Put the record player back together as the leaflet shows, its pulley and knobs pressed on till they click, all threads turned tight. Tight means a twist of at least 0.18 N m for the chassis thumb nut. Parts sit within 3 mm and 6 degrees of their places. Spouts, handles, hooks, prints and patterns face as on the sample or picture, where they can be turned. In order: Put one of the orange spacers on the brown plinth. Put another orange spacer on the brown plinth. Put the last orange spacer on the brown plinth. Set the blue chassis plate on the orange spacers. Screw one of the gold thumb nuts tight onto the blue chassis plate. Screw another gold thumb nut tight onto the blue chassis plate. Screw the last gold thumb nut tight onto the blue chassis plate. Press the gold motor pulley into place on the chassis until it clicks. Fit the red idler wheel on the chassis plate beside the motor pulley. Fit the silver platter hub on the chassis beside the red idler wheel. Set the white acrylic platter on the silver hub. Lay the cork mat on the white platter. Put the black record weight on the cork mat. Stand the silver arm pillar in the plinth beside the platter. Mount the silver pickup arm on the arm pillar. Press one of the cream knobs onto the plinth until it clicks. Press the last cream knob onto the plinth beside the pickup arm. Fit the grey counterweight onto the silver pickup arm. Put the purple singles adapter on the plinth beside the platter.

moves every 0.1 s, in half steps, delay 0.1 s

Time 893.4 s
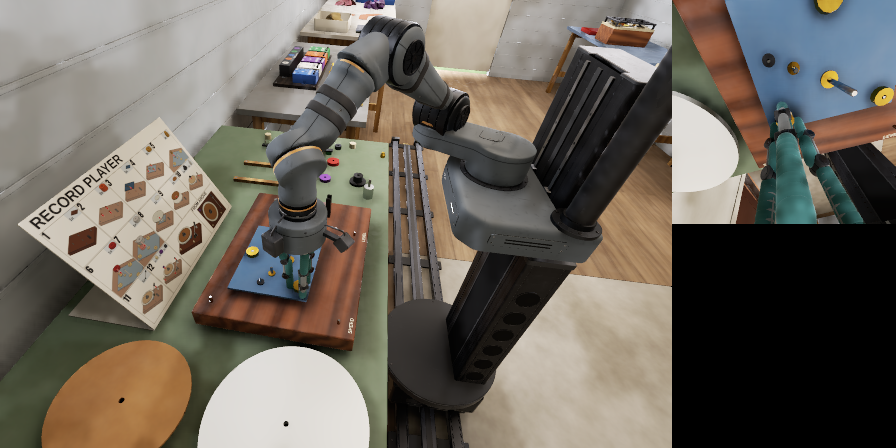C541 R489642363500600500486500599025e525539399

R501500497500608500500e504508505
R501500497500608500500
R501500497500610500500
R501500497500608500500
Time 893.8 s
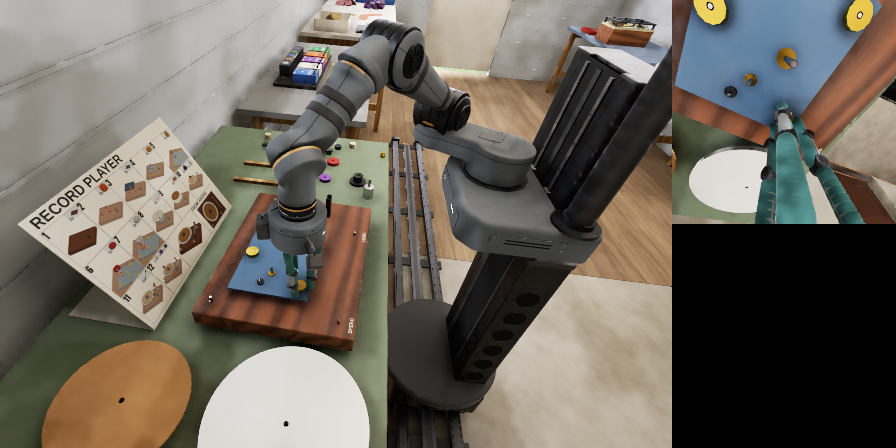C541 R489642363500600500561500579025e525540400

R501500497500608500500
R501500497500610500500
R502500499500604500500e505510507
R504500499500568500500
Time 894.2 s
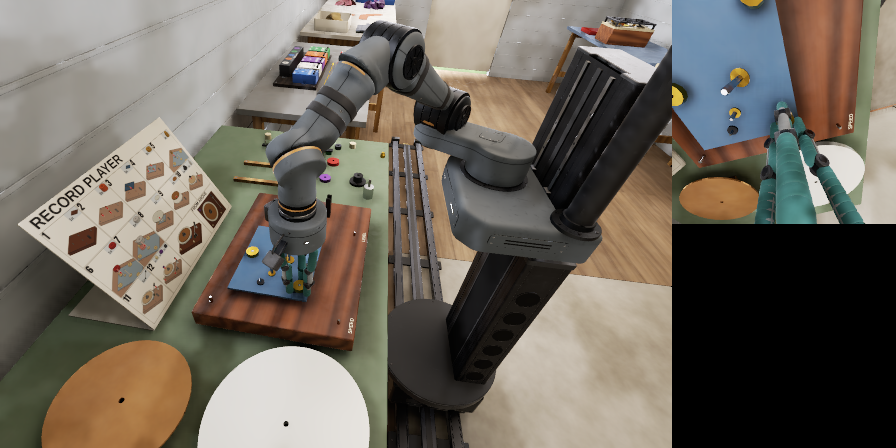C541 R489642363500600500599500516026e526541400

R504500499500528500500
hold
R503500497500504500490
hold
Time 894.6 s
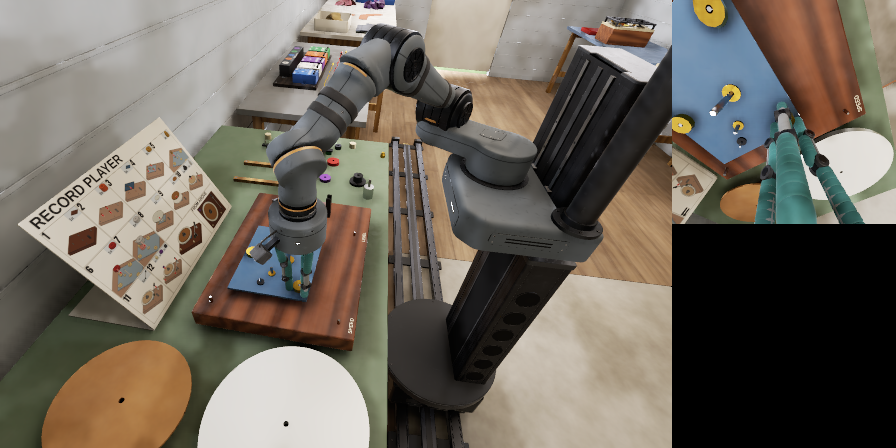C541 R489642363500600500600500504025e526541401

hold
R503498497499500498513
hold
hold
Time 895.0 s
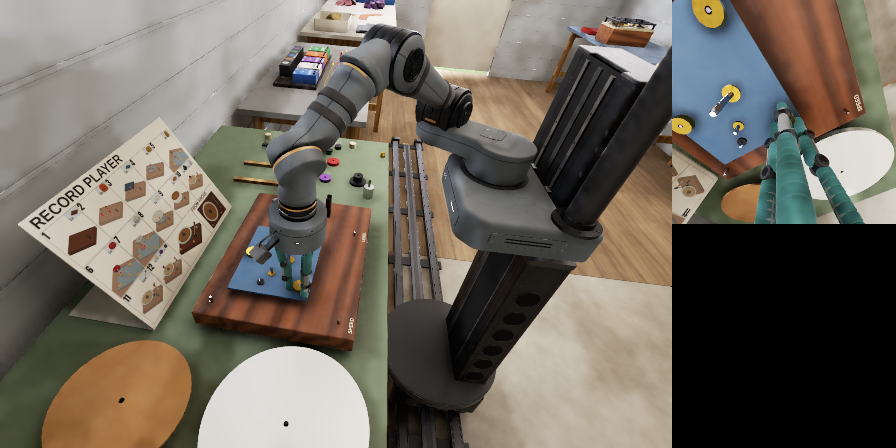C541 R489642363500600500600500503030e526541400

hold
hold
hold
hold
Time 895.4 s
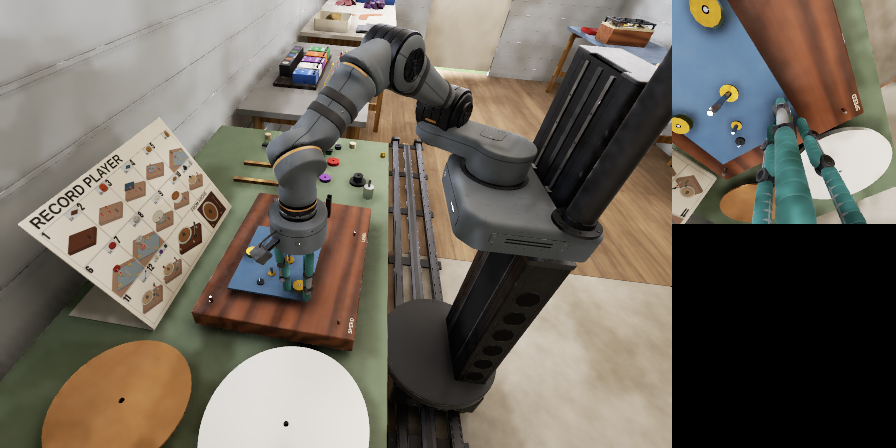C541 R490642363500600500600500503038e526541400

hold
R500500500500500500479
R499500503
hold
hold
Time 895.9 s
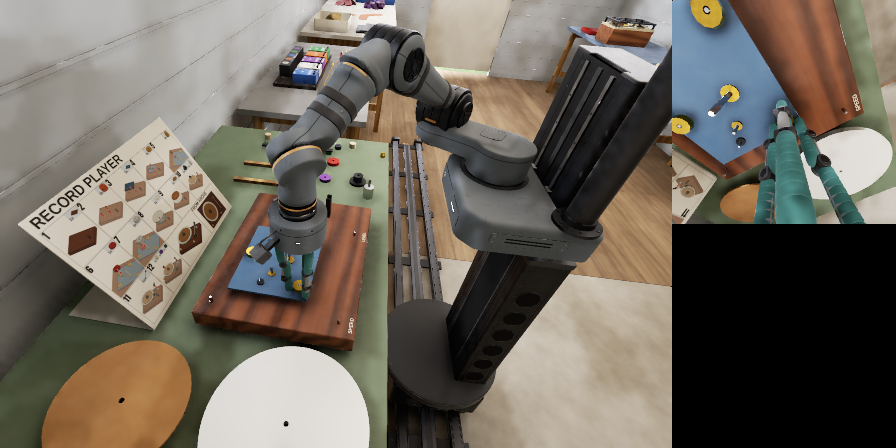C541 R489642363500600500600500503027e526541401

hold
hold
hold
R501498497500534500500
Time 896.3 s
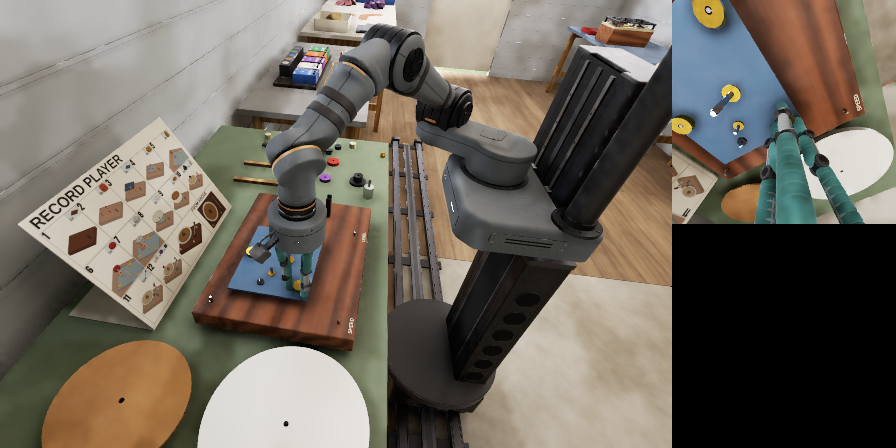C541 R489642363500600500600500503025e526541401

R501498497500562500500
R501498497500550500500
hold
R499498498500508500500
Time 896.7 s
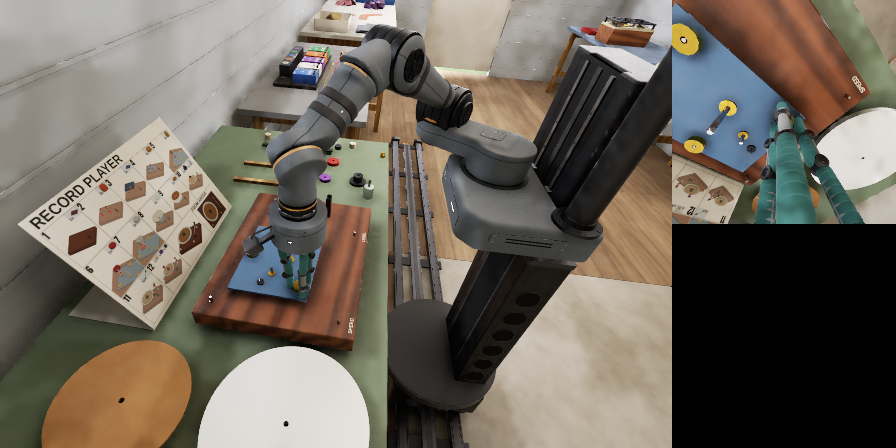C541 R489642363500600500597500476025e526542401

hold
R499498498498504501513
hold
hold
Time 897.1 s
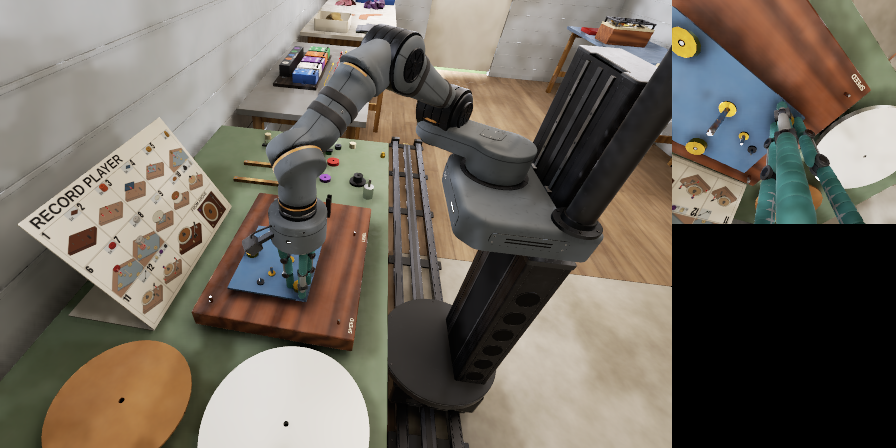C541 R489642363500600499597500474031e526542401

hold
R501500502
hold
hold
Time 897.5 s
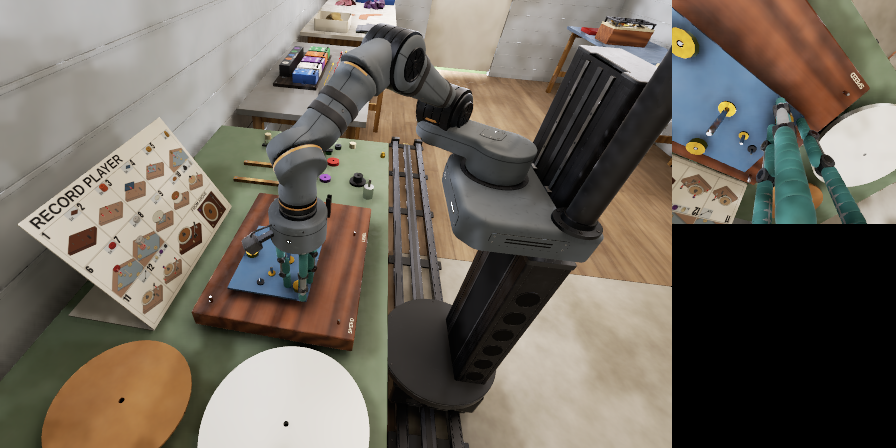C541 R490642363500600499596500474038e527541401

hold
hold
R500478504500498500500
R504456511500496500500
R515444539502494499500
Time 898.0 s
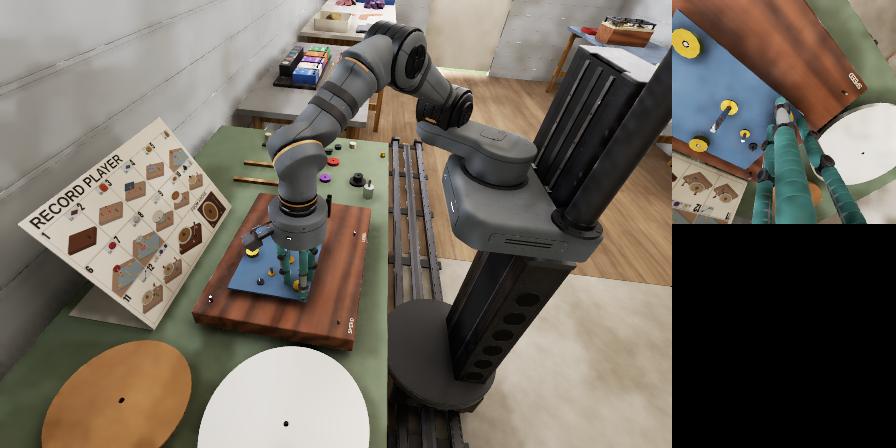C541 R490637364500600499597500475038e528538403

R528448571502490499495
R537464593500488500500
R541482604500488500500
R541492606501488497500
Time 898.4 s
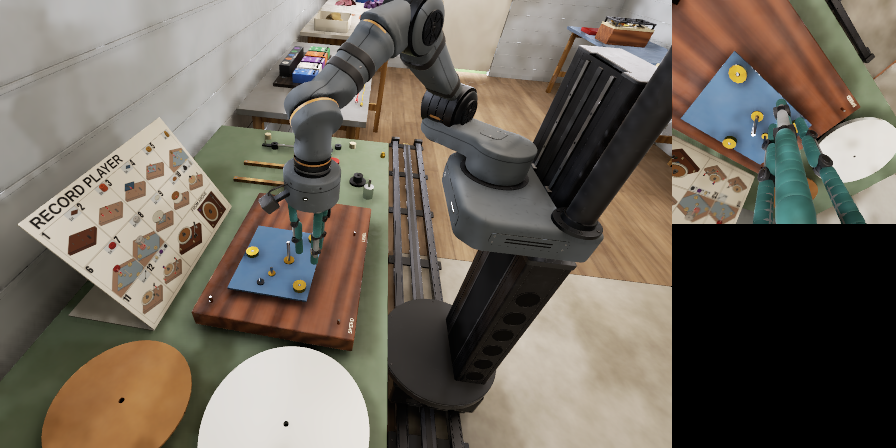C541 R497629382499600499598501483033e537528417

R541494606501488497500
R541494606501488497500
R543492606501488497500
R541492606501490497500e552480566
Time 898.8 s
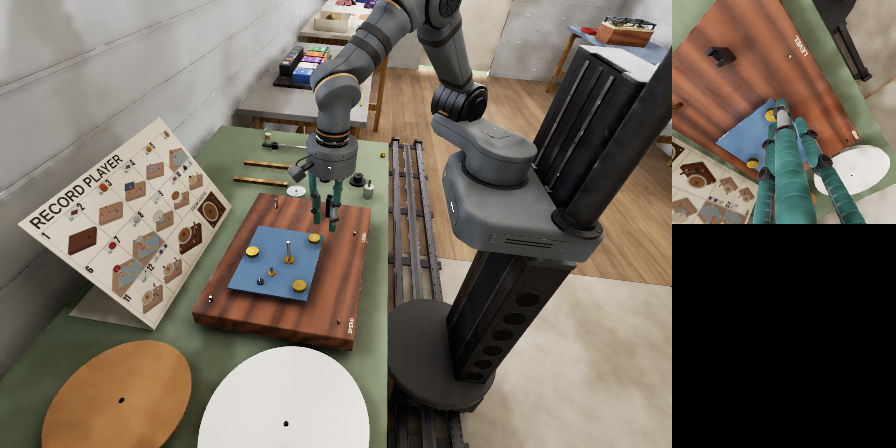C541 R506628405500600499600500492033e547521432

R541492606502490499500e555484563
R541494606502488499500e552478560
R541498606499488498500
R539506605501488497500
